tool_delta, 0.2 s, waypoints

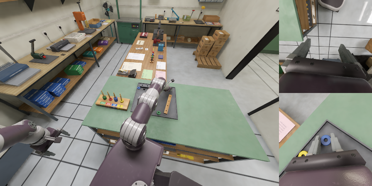R 340 772 705, 57 70 42, 60 0 -80, 35. L -453 590 118, 0 100 0, -32 0 -95, 94. Base. Head -65 50. Camera 802, 0 77 64, 100 0 0

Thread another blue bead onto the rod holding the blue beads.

R512495468501500499465 L500500500 B500500500
